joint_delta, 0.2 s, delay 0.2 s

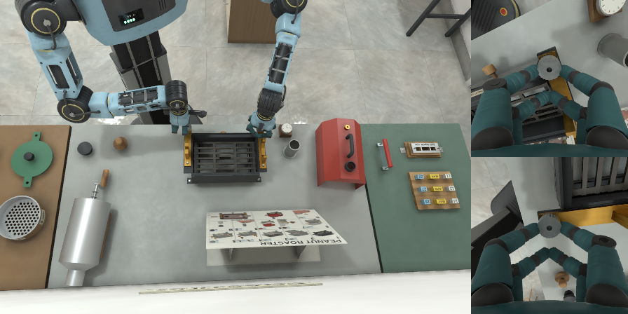R joints 17 16 -60 108 23 -101 101, 308 -24 958, -1 0 -100, 79 -61 0, 21, tips 18 -18 130, 19 19 131, -19 5 126, -19 -6 126. L joints 65 43 -95 87 71 -66 -94, 476 211 958, 1 -1 -100, 80 60 0, 20, tips 19 18 131, 19 -19 131, -19 -5 126, -19 6 126. Torso joints 912. Base. Camera 803 -208 2026, -25 25 -93, 55 83 8

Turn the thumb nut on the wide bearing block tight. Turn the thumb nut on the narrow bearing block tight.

R524511483496524512416512t500493500i500506500m500515503r500486503 L495503512497502488592512t500507500i500493500m500486503r500514503 B500500500
